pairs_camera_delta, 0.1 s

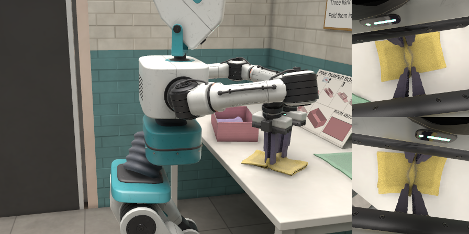R 335 152 1330, 5 94 33, 73 19 -66, 10. L 393 135 1390, -7 98 20, -73 -19 66, 9. Base. Camera 536, 1 -96 -27

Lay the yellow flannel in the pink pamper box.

R: position x=+0 y=-24 z=-7 rotation rx=-0.2 ry=-0.1 rz=+0.1 grip=-5 | L: position x=+1 y=-25 z=-6 rotation rx=+0.2 ry=+0.2 rz=-0.2 grip=-3 | base forward=+0 left=+0 turn_left=+0.0
